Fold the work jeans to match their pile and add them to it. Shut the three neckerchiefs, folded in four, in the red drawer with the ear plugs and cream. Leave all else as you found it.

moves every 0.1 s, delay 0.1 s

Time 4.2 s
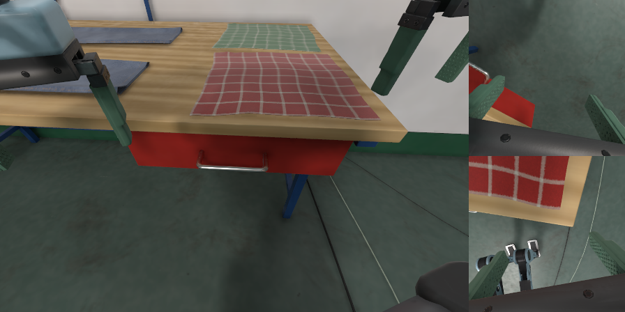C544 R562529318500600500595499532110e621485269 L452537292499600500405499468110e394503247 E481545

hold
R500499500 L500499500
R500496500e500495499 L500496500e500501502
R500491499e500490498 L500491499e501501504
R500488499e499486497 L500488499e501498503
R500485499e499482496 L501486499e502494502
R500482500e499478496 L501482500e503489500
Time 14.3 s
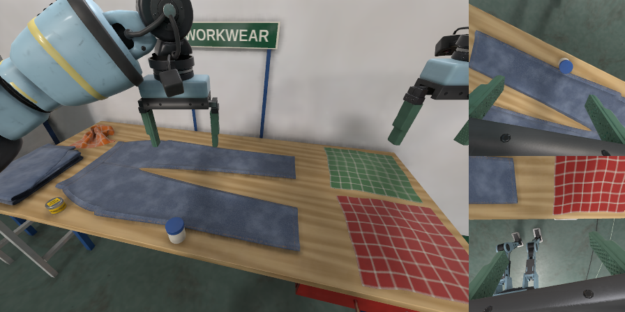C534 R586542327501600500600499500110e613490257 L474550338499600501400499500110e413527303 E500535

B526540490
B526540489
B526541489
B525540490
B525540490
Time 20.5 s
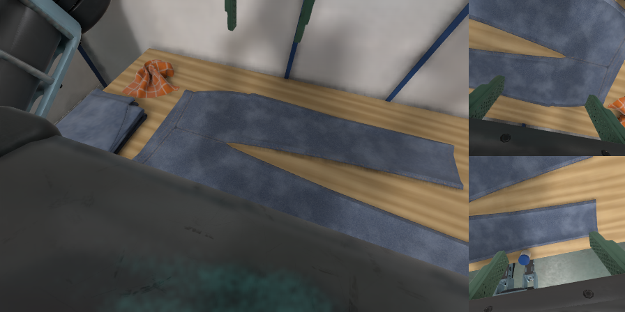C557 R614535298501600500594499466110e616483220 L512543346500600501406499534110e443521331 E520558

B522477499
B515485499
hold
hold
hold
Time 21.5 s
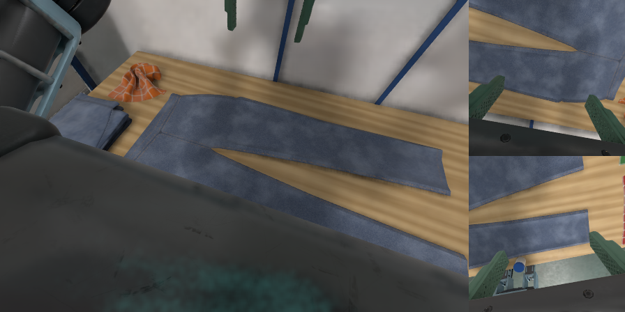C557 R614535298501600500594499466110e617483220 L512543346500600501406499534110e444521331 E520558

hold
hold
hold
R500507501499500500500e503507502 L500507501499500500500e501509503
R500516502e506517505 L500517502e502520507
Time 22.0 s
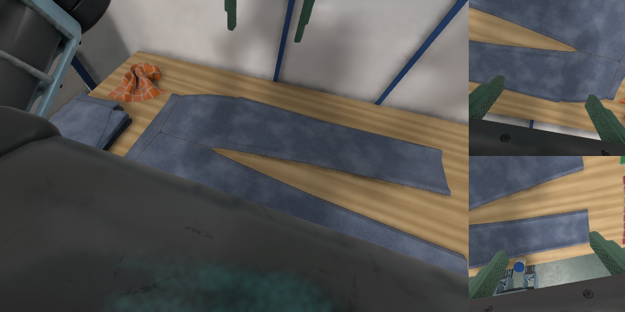C557 R614535298501600500594499466110e617484221 L512543345500600501406500534110e444521331 E520558

R501525502499500501500e508526505 L501526502499500501500e502527510
R501526501e508529502 L501526501e500526510
R500525499500500500500e507528500 L500524499500500500500e498524508
R500520499e505525500 L499520498e498520506
R499517499e504523500 L499517499e499519505
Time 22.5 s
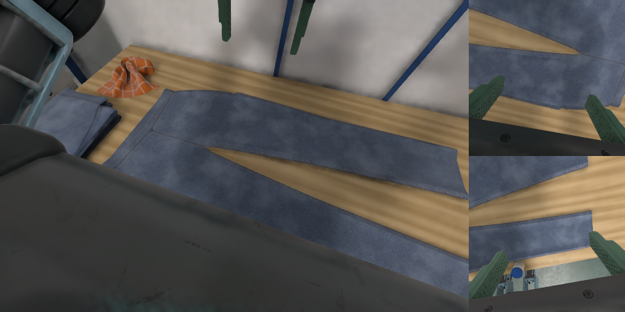C557 R611536290500600499594500466110e618485214 L509544338499600499406499534110e441521328 E520558

R499517499e503522499 L500517500e499518505
R500517499501500500500e503522498 L500517499501500500500e499518504
R500513499e502520497 L500513499e500516503
R499506499501500499500e500515498 L500505499501500499500e501511502
R499501499e499507498
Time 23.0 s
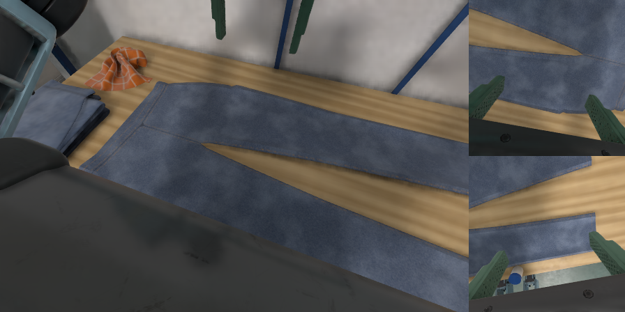C557 R609531285501600500594499466110e618484209 L507539333500600501406500534110e439518325 E520558

hold
L500500500
hold
hold
R501506493500504500460 L489506498500496500460e487498500
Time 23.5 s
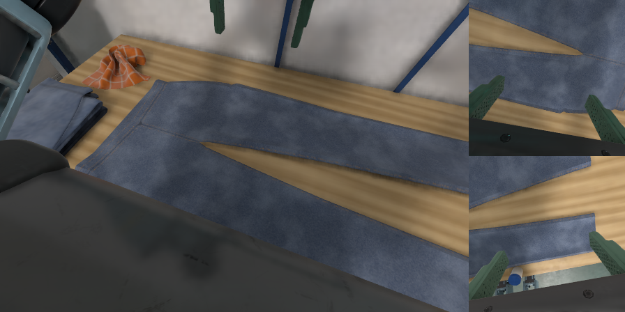C557 R609531285501600500594499466110e617483208 L507538332500600501406500534110e439518325 E520558

R503512486500509500460 L477511496500491500460e470493498
R504517480500514500460 L467514495500486500460e458490495
R505520476500516500468 L461516494500483500471e452488491
R505522474500517500500 L458519493499482500500e449488487
R505522473500518500500 L459519493499483500500e453497487
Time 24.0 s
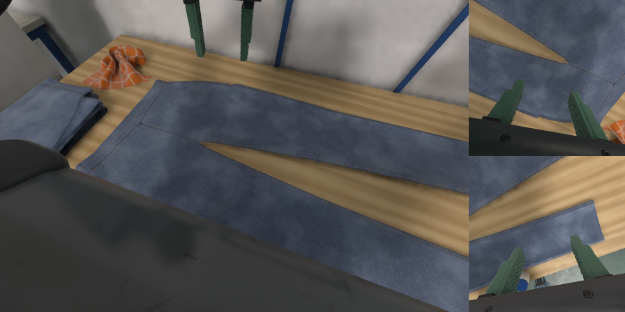C557 R611540274501600500582499443060e622489197 L489547329500600501400500508060e416513321 E520558

R506522474500518500500 L459519493499483500500e457507488
R506522474500517501500 L458519493500482500500e458510486
R505523474499517501500 L458519494500482501500
R505522474499518500500 L458518494500483501500
R506522474499518499500 L458519493499483500500
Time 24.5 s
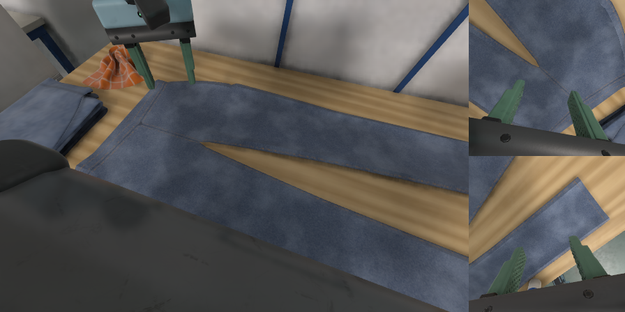C557 R615552259500600500559500419060e627501183 L466557325500600501403500475060e393519313 E520558

R506522474500517500500e507533475 L459519493499483500500
R505521475500516500500e503529476 L461518494500483501500
R504520477499515500500e497515477 L463516494500484501500
R505520476499516500500e489499475 L462517494499484500500
R505521475499517500500 L459519494500483500500
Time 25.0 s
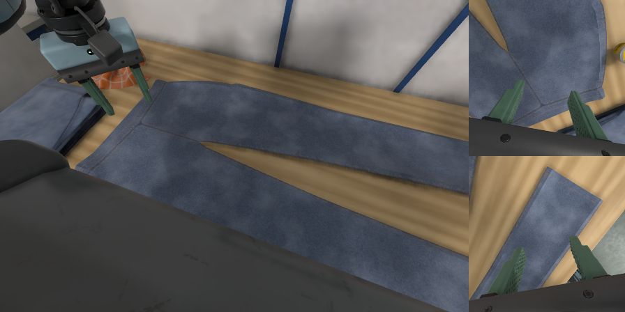C557 R618564246500600500530500405060e627512169 L445567322500600500416500446060e373528298 E520558

R505522473499517500500 L458519493500483500500
R506522473499517500500 L459518493500483500500
R506522474500518500500 L458519494500483501500
R505522474500518500500 L458519494500483501500
R506522474500517500500 L458519493499482500500
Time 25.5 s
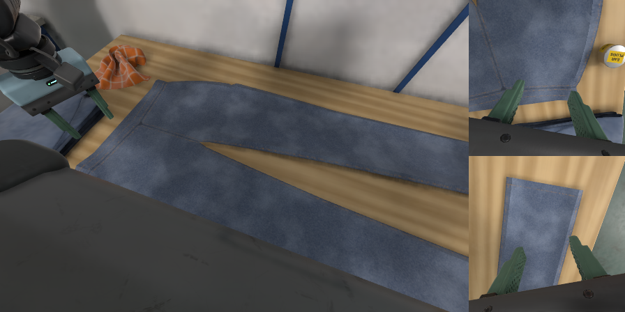C557 R621576231500600500497500400060e616504156 L422578318500600500438500421060e359537276 E520558

R506521474500517500500 L458519493500482500500
R505520476500516500500 L462517494500484501500
R504517480499514500500 L468514494500487501500
R504513485499510500500 L476511496500490500500e497507476
R503509489500507500500 L483508498500493500500e498507484
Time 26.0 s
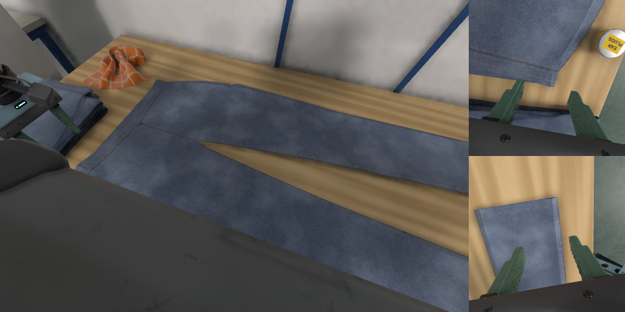C557 R624586219499600500470500405060e609499151 L403586314500600500462500407060e354542257 E520558

R502505494500504499500 L490504499500496501500
hold
L500501500500500500500
hold
hold
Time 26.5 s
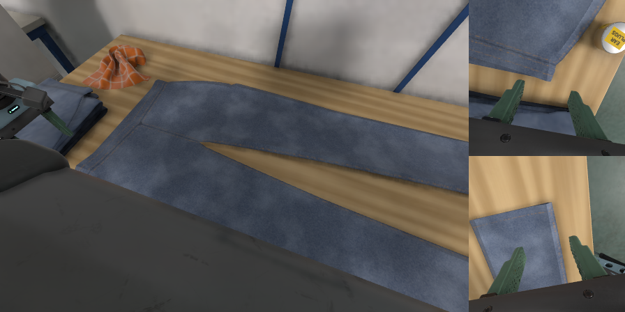C557 R624588217500600500466500406060e608499151 L401587314500600500466500406060e353543255 E520558

R500506500 L500506500
R500516499e507507502 L499516500
R501525499 L499525499
R502531499 L499532499
R502535499 L498535499
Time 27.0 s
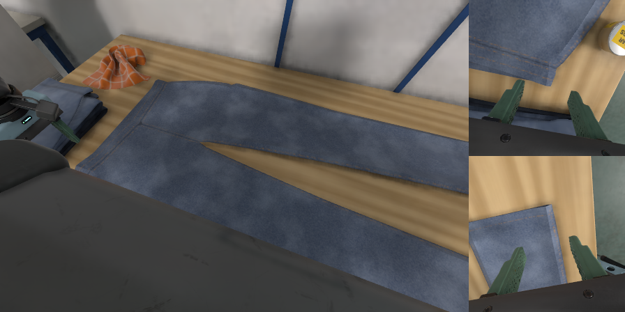C557 R625598217500600500466500406060e612502153 L400598314500600500466500406060e353543254 E520558

R501535499 L498535499
R501531499 L498531499
R501526499 L499526499
R501520499e507506505 L499520499e500504502
R501514499e506509502 L499515500e500505501
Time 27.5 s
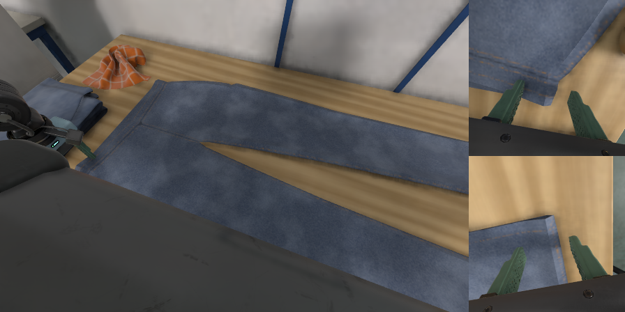C557 R625613216500600500467500406060e620508159 L399613313500600500465500406060e353542254 E520558

R500510499500501501500 L499510500
R501507500 L500507500
R500505500500500500500 L500505499
hold
hold
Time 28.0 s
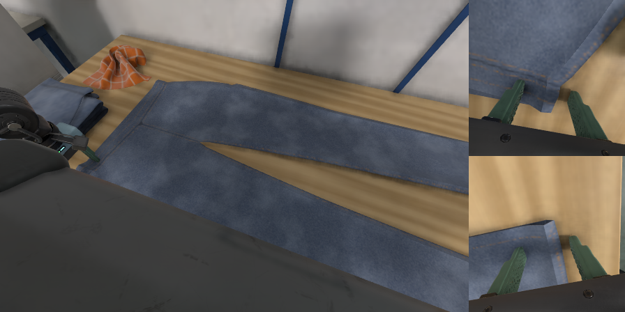C557 R626616216500600501466501406059e621510159 L400616313500600501465501406060e354543255 E520558

R501503502499500500460 L501503502499500501460
R502503504499500501460 L502503504498500501460
R502503505499500501460 L502503505498500500460
R502503504498500500490 L501502504498499500461
R501503503498500500490 L501502503
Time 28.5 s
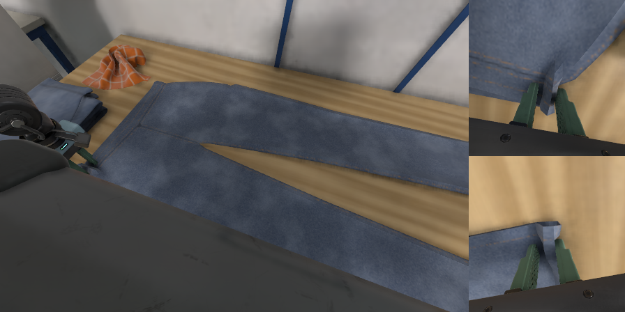C557 R626616219500600501466501406015e622512160 L401616316500600501466501406010e354542257 E520558

R501503504499500501493 L501502503499500501500
R501503503499500501492 L500502503
R501503502499500500495
R501503501
hold
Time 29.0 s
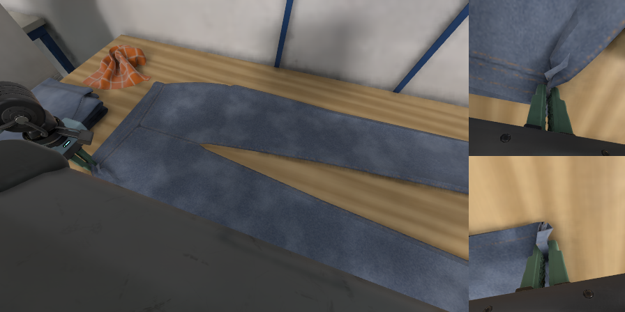C557 R627616220500600500466500406007e623513161 L401616317500600500466500406005e354542259 E520558

hold
R502494503500500500500 L501496503
R503484506 L502489506
R503474510501500500500 L503482508501500500500
R504469514 L503477510
R506468517501500499500 L504476512
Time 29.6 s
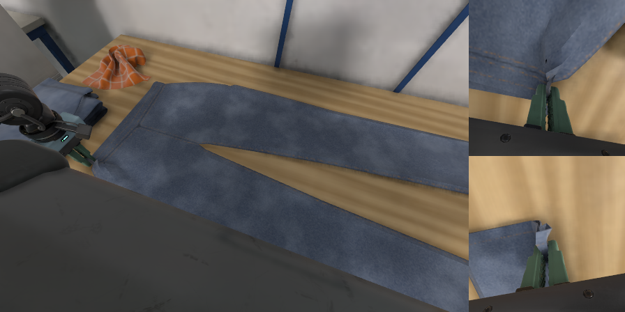C557 R628608223500600501466501406006e621510159 L402610319500600501466501406005e354542260 E520558

R508469520 L505476514500500500500
R508471523e506509503 L505477515501500500500
R509473525501500499500 L506478516
R510475527 L507479517501500500500
R511478528501500500500 L506479518501500500500
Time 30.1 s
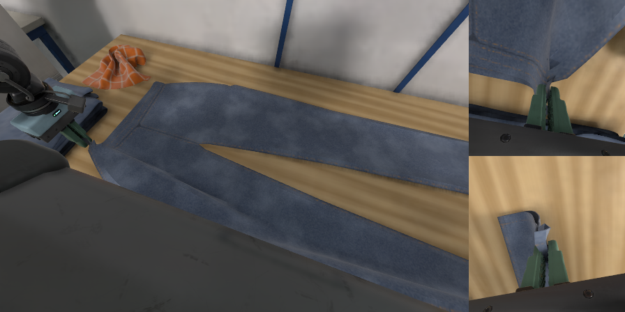C557 R631592235501600503466503406006e624514162 L405598327500600502466502406005e356540268 E520558

R511480531502500499500 L507480520502500500500
R511483532503500499500 L507481521503500499500
R512485533503500499500 L507483521503500499500
R513486534504500498500 L507485521503500499500
R513488534504500498500 L508486521503500499500
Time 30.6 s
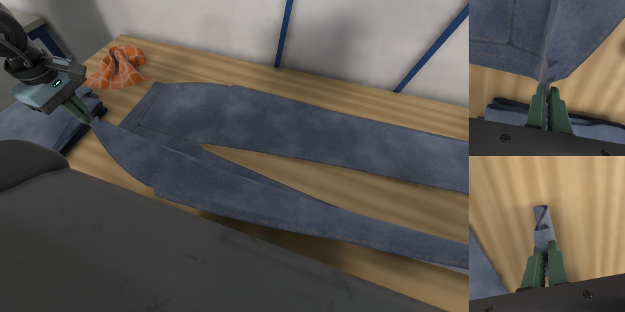C557 R637582253502600507467507406006e633528173 L409588337502600506466506406005e359538277 E520558

R513489535504501498500 L508487521503500499500
R512491535503501498500 L507488520503501499500
R513492535503500498500 L507489521503501499500
R513493535503500498500e503529540 L507490521503500499500
R513493536503500498500e501521540 L508490521503500499500
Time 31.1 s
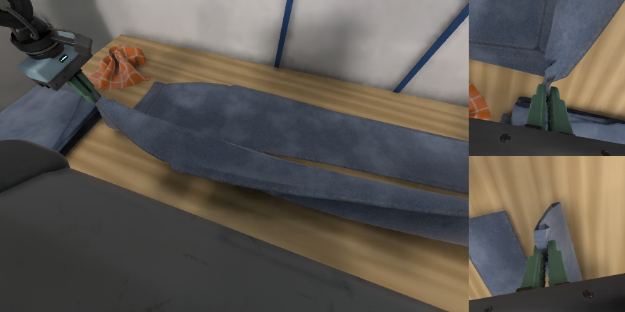C557 R644577272504599513466514407004e637549194 L413581348504599510466511407005e363536285 E520558

R513493536503500498500 L508491522503500500500e509493514
R512495535503500498500e499504519 L507492521503500500500e509492513
R511496531503500498500e497508533 L506493518503500499500
R509497525 L504494514
R507498519501500499500 L503495512502500500500
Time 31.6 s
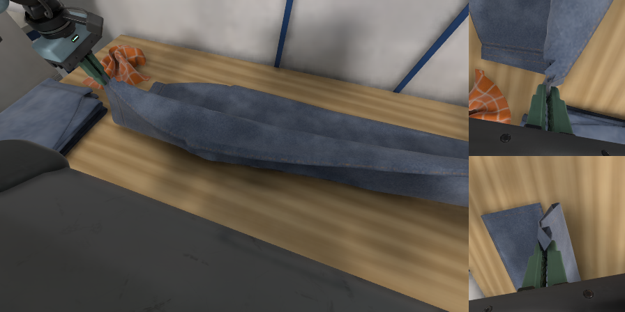C557 R650574290506598518467519408004e636555214 L417577359505599515466515407005e368533292 E520558

R506499513 L502498508
R503499506 L501499503
R501499501501500500500
L499499500
hold
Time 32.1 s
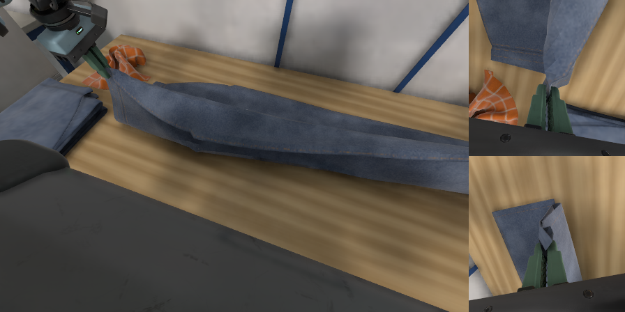C557 R652574295506598519467520408004e635555217 L418576362505599516466516407005e369532294 E520558

hold
R500500500
hold
hold
hold
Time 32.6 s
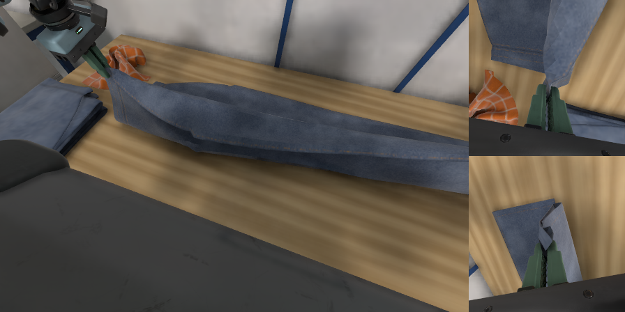C557 R652574295506598519467520408004e635555217 L418576362505599516466516407005e369532294 E520558

hold
hold
hold
hold
hold
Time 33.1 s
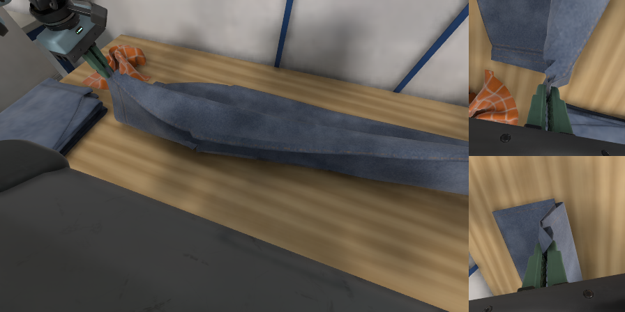C557 R652574295506598519467520408004e635555217 L418576362505599516466516407005e369532294 E520558

hold
hold
hold
hold
hold
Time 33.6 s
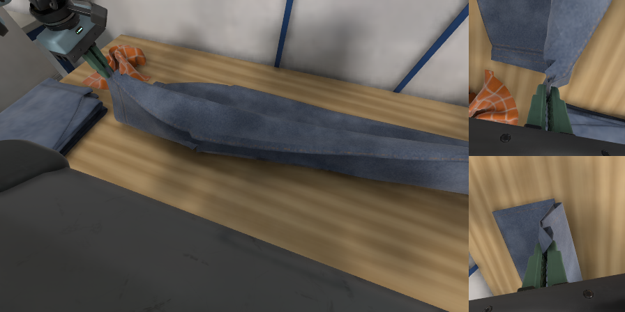C557 R652574295506598519467520408004e635555217 L418576362505599516466516407005e369532294 E520558

hold
hold
hold
hold
hold
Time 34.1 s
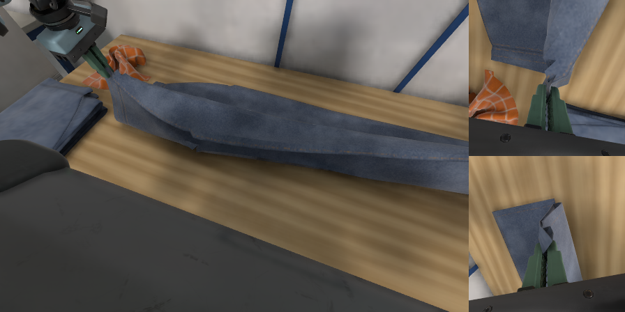C557 R652574295506598519467520408004e635555217 L418576362505599516466516407005e369532294 E520558

hold
hold
hold
hold
hold
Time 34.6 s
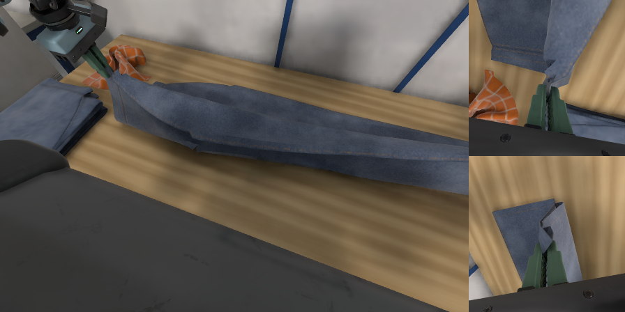C557 R652574295506598519467520408004e635555217 L418576362505599516466516407005e369532294 E520558

hold
hold
hold
hold
R503506507501500499500 L502505508
R507514517503500499500 L506512517500500500500
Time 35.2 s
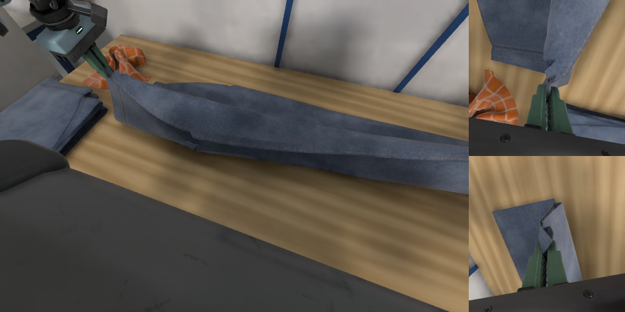C557 R653575296507598520467521408004e635555218 L419577364505599516466517407005e370532295 E520558

R510522526504500499500 L509519525
R512526531505500498500 L510523531499500500500
R512529533505501497500 L511525533499500501500
R512529532506501497500 L511526533
R512530532506500498500 L511528532500500501500
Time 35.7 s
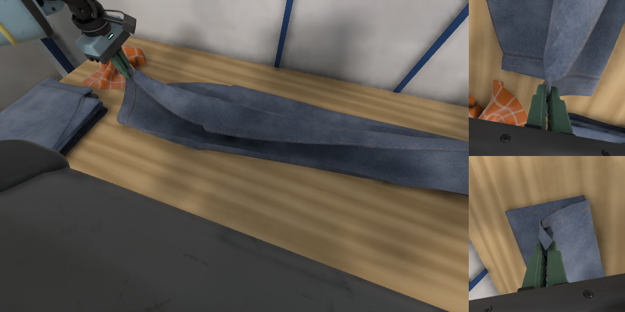C557 R659589312510596528468529410004e631561227 L424589380505599513466514407005e382534307 E520558

R512530531505500498500 L510529531e528505521
R512532530505500498500 L510532530
R511531529505500498500 L509532529
R509528525505500498500 L508529524
R508522520504500498500 L507523520
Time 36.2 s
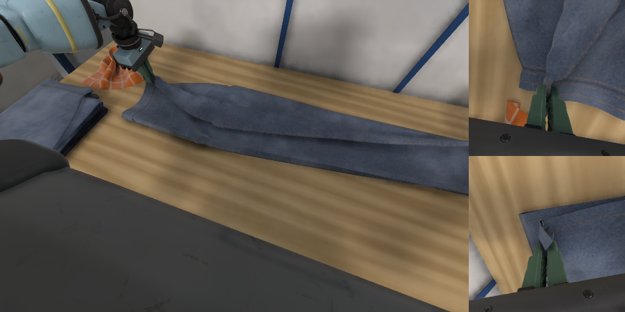C557 R664607328512593536469538413004e624565240 L430606395504599512466513407005e398540319 E520558

R506516513 L505517514
R504510508502501499500 L503512509
R502505504 L501506504
R501502501 L500502501
hold
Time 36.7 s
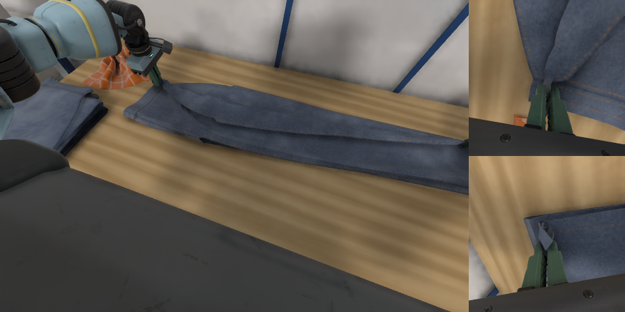C557 R666612332513592538469540414004e621566244 L431612400504599513466513407005e405543321 E520558

hold
hold
R502500505501500499540 L501500505501500500540
R504499510502500499540 L503499510502500499540
R504496512503500499540 L505496511502500499540
R503492510503500499536 L505492510502500499535
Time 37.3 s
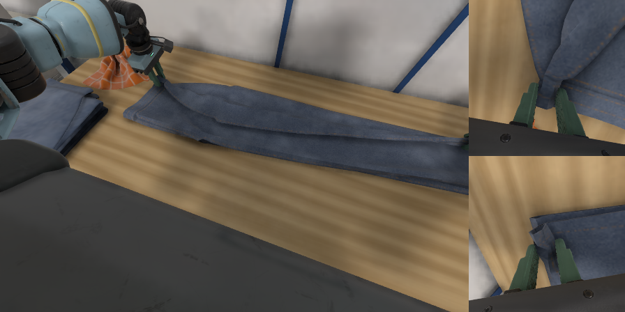C557 R668611335514590540469543415038e620564247 L432611403505599514466515407039e408543322 E520558

R502488505 L506487505
R500486501 L505485500501500500500
R500484498499500500500 L505485498
R499484498 L505485498
R499485498499500500500 L506485498
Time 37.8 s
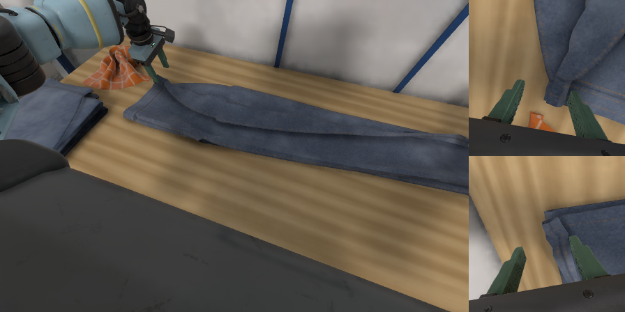C557 R668603336515590541469544415060e621561248 L435603404505599516466517407060e408540323 E520558

R499485497 L505485498
R500485497499500500500 L505485499
R499488497 L504487498
R499491498 L504491499
R499494498 L503494499
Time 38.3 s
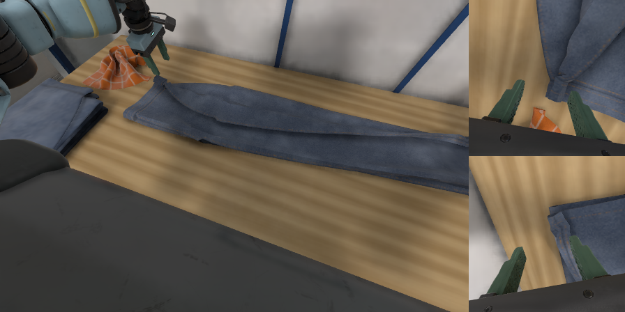C557 R667597335515591540469542415060e622559247 L438596403505599516466517407060e407537323 E520558

L502497500
hold
L500500500
R500500500
hold
B505495500
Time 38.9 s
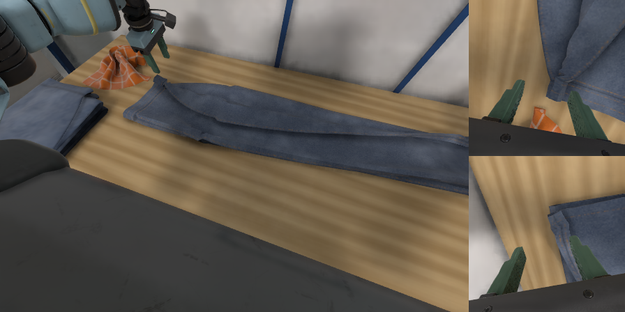C557 R667596335514591540469542415060e622559247 L438595403505599516466517407060e407536323 E520558

B512487500
B518479499
B520477499
B518480499
B511488500
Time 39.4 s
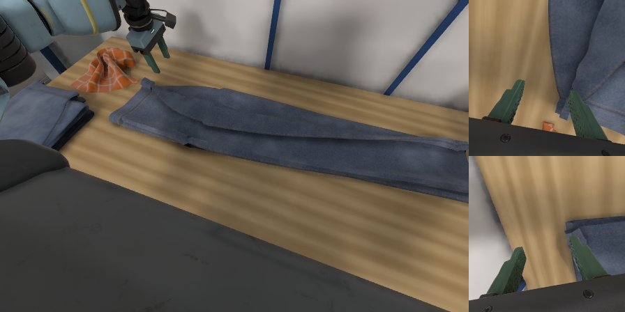C557 R667596335514591540469542415060e621559246 L438595403505599516466517407060e406536322 E520558

R497497500500500500500
R497497499
hold
hold
hold
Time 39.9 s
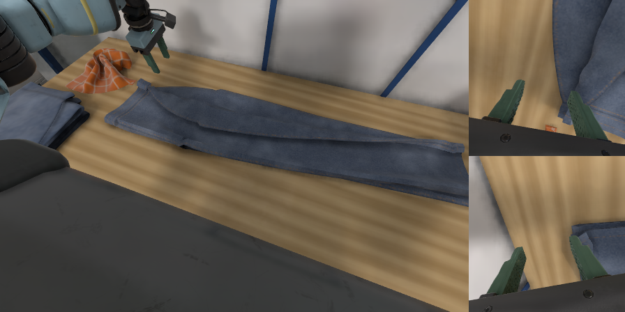C557 R667596335514591540469542415060e622559247 L438595403505599516466517407060e407536323 E520558

hold
hold
R498500498499496499510 L504500495
R497500496499491499500 L509500489499500500500
R495500493498486499500 L513500484498500501500
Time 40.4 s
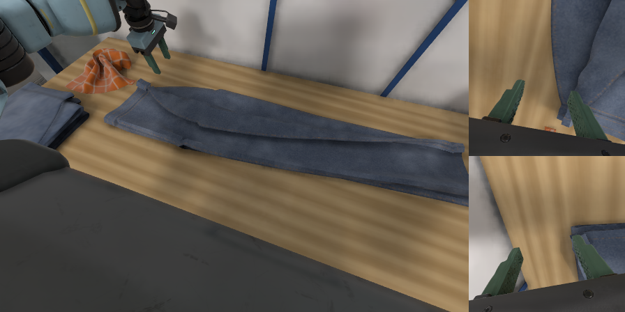C557 R667596334512591540475542412070e623559246 L440595400505599516466517407060e406536322 E520558

R494500491498484498500 L516500480498500501500
R494500492497483498500 L517500479498500500500
R494500492497482498500 L517500479498500500500
R493499492498482498500 L517500480498500501500
R494500491497483498500 L517500479498500501500
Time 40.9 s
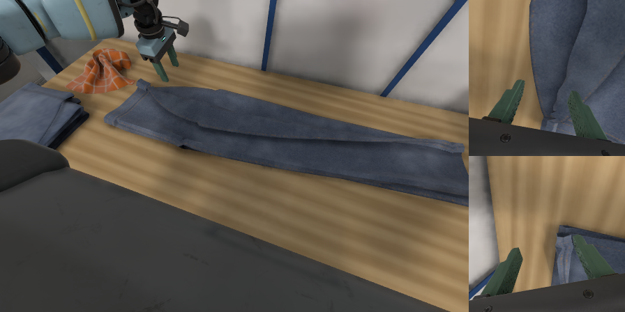C557 R663596329503593538507538408070e625560242 L449595389504599512466513407060e403535321 E520558

R494500492497483498500 L517499479498500500500
R494500492497483498500 L517500480498500500500
R493500492497483498500 L517500480497500501500
R494499491498483498500 L517500479
R494499491498483498500 L518500479498500500500
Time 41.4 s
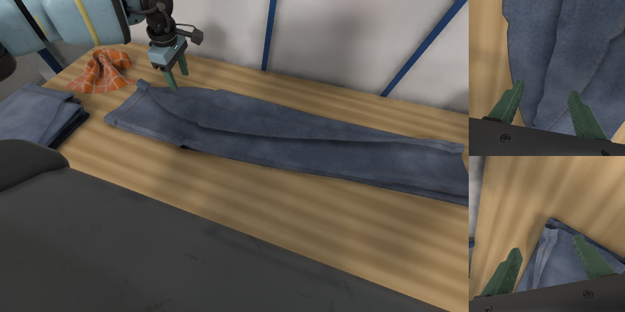C557 R660595325495594533537532413070e626559241 L459595378503600509466509406060e402534320 E520558

R494500492497482498500 L517500479498500500500
R493500492497482498500 L517500479498500501500e505495502
R493500492497483498500 L517500480498500501500
R494500491497483498500 L517500480498500500500
R494500492497483498500 L517500479497500500500
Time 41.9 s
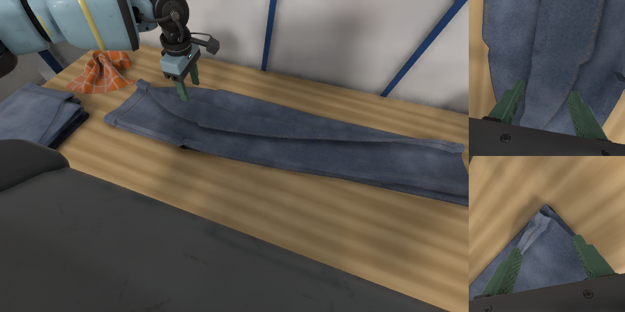C557 R656595320489596525566526429070e626558240 L468595367502600506466506406060e404533321 E520558

R494500492497483498500 L517500479497500501500
R493500492497483498500 L518500479
R494499491497483498500 L517500479498500500500
R494499491497483498500 L517500479498500500500
R495500493498485499500 L515500482498500501500
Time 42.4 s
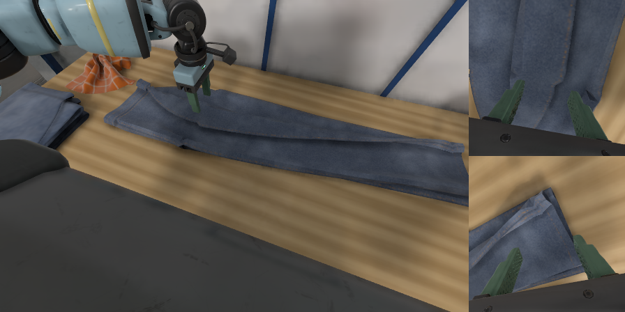C557 R653595315486598515586519453070e627558240 L478595355501600502466502406060e408533323 E520558

R495501495498487499500 L512500485
R496500495498490499500 L509500489499500500500
R497500497499494499500 L506500492499500500500
R499500498500497500500 L503500496
hold
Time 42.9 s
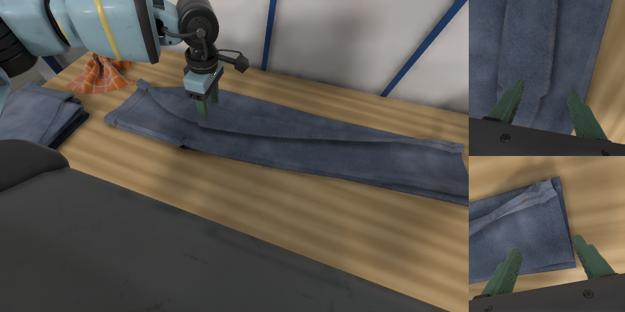C557 R651595313486598511593517467070e627558239 L482595350500600500466500406060e411533324 E520558

hold
hold
L500510501
L500519502e502505501
Re502496500 L499522502
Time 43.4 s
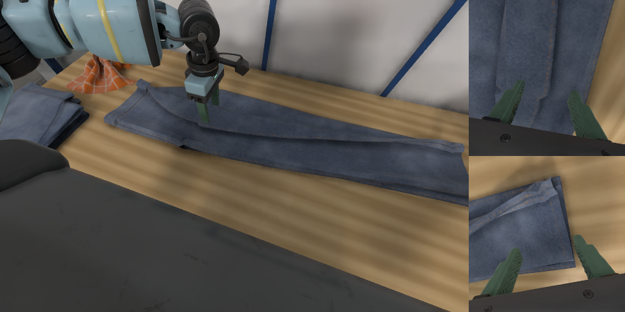C557 R651595313485598511593518467070e627558239 L482599350500600500466500406060e411534324 E520558

L499522502
L499524502
L499523502
L499518501
L500514501
